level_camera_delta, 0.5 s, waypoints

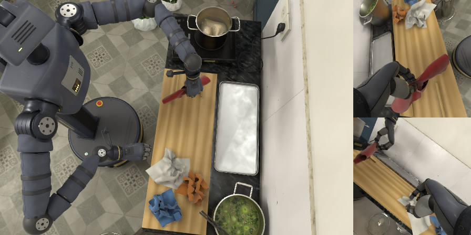R -130 1145 212, 44 89 11, 89 -45 8, 7, tips 15 31 125, 15 62 125, 7 43 74, -10 40 66, -21 39 60. L 64 1109 506, -13 91 40, -27 -42 87, 2, tips 16 -40 122, 21 -56 125, 4 -57 125, -13 -53 122, -28 -55 109. Base. Camera 2007, 1 95 31, 100 -1 0

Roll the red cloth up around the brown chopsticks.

R501497526499502493500t500500500i499500500m500500500r500500500l500500500 L491496476500476500499t500498499i500502499m500501500r500500500l500500500 B500500500
